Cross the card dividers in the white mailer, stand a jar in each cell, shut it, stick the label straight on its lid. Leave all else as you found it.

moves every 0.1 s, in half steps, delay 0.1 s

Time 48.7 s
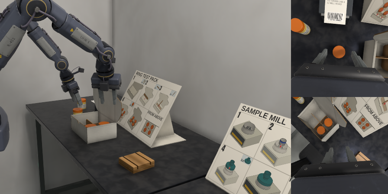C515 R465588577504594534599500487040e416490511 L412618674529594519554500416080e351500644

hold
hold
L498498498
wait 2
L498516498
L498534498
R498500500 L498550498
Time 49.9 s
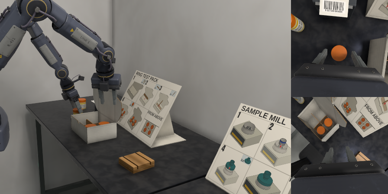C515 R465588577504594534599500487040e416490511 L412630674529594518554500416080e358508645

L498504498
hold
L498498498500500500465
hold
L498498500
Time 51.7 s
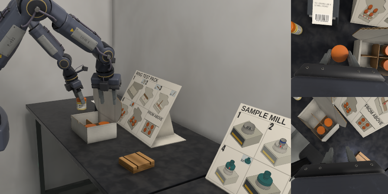C515 R465589577504594534599500487040e416490511 L422611660529594519554500416051e356496633

L560460422
L562476420
L561500430
L559516440
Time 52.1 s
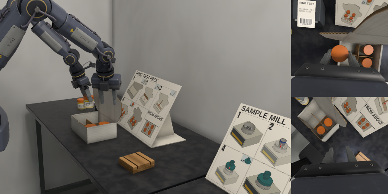C515 R465588577504594534599500487040e416490511 L435606644528594519554500416051e362496622

L545520457
L530514470
L513506487
hold
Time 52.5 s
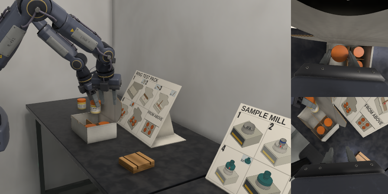C515 R465589577504594534599500487040e416490511 L442609637528594519554500416051e368500618

L498498500
hold
L498502500
L498518500
L496538500
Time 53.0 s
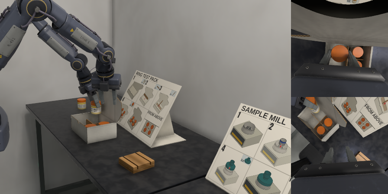C515 R465588577504594534599500487040e416490511 L442611637529594518554500416051e369501617

L496560500
R498498500 L496572500
L498566500
L498552500
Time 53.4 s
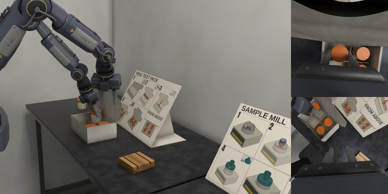C515 R465589577504594534599500487040e416490511 L442625637529594519554500416051e375509617

L496536500
L496524502500500500511
L498512502
hold
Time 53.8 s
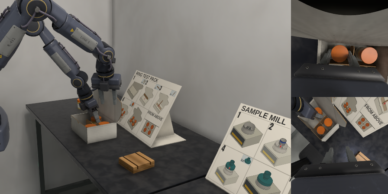C515 R465588577504594534599500487040e416490511 L442631637529594519554500416056e378513616

hold
hold
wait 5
L496476500
L496452500
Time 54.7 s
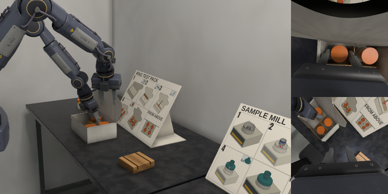C515 R465588577504594534599500487040e416490511 L442631637528594519554500416062e378513616

L496426502
L491416509
L469438536
L445470564500500500518
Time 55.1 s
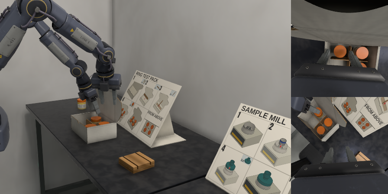C515 R465588577504594534599500487040e416490511 L440614640529594519554500416062e369502619

L433494585
L435502589
L441506592
L445506596
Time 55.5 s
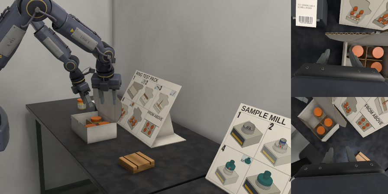C515 R465588577504594534599500487040e416490511 L427614658529594519554500416079e361500632

L450506599
L456506599
L462506599
L466504602
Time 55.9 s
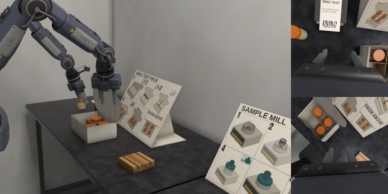C515 R465588577504594534599500487040e416490511 L418616680529594518554500416080e352503647

L470504600
L472502606
L474502604
L476502603
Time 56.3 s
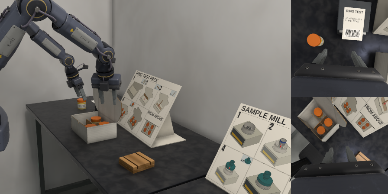C515 R465588577504594534599500487040e416490511 L412617701529594518554500416080e345511659

L477502599
L479500587
L481500567
L487500543
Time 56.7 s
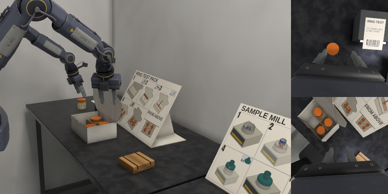C515 R465588577504594534599500487040e416490511 L408618720529594518554500416080e340520666

L495498520
hold
hold
hold
L498498500
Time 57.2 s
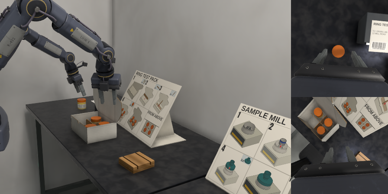C515 R465588577504594534599500487040e416490511 L408618723529594518554500416080e340522667

L498500500
L498514500
L498530500
L496546502
L496554502
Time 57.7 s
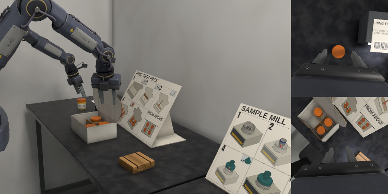C515 R465588577504594534599500487040e416490511 L408622723529594519554500416080e341525669

L498546500
L498532500500500498500
L498514498
hold
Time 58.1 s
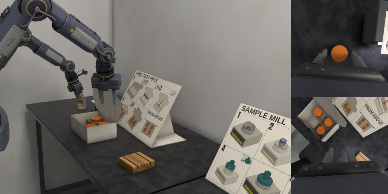C515 R465588577504594534599500487040e416490511 L407631724529594518554500416080e342530670

L500498498
L498498500500500500465
hold
L498498498
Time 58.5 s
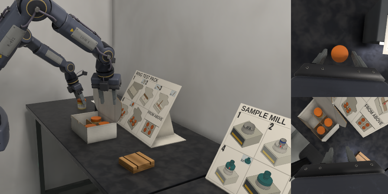C515 R465588577504594534599500487040e416490511 L407631724529594518554500416080e342531670

hold
hold
hold
hold
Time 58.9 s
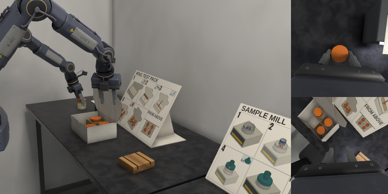C515 R465588577504594534599500487040e416490511 L407631724529594518554500416051e342531670

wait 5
L500498498
hold
hold
hold
L498478498
L498456494
L504436476e491454487
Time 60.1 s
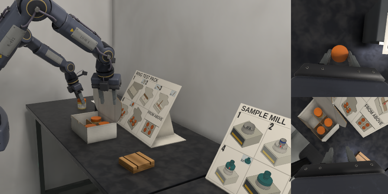C515 R465588577504594534599500487040e416490511 L407629723529594518554500416051e341528669

L510434453
L518450425
L521470405
L522480395
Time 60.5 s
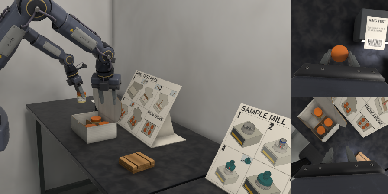C515 R465588577504594534599500487040e416490511 L410618712529594518554500416051e342514663

L522480391
L522480395
L522478393
L522476393
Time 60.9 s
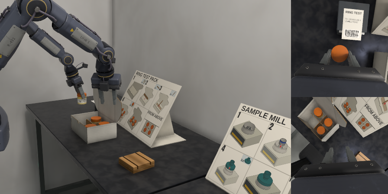C515 R465588577504594534599500487040e416490511 L415614690529594519554500416051e347504651

L522474395
L524474396
L524474397
L522474395
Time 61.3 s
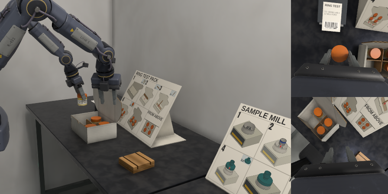C515 R465588577504594534599500487040e416490511 L420609668529594519554500416051e352496637

L522478397
L522484395
L520494395
L519506401
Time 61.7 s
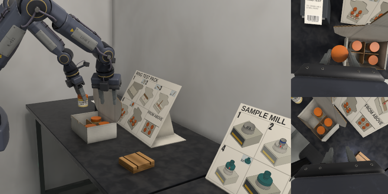C515 R465588577504594534599500487040e416490511 L425605646529594518554500416051e357491621

L517518411
L513520435
L507514456
L502506478
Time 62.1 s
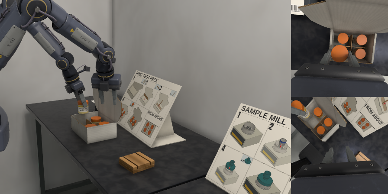C515 R465588577504594534599500487040e416490511 L428609630529594519554500416051e362492610

hold
hold
hold
hold
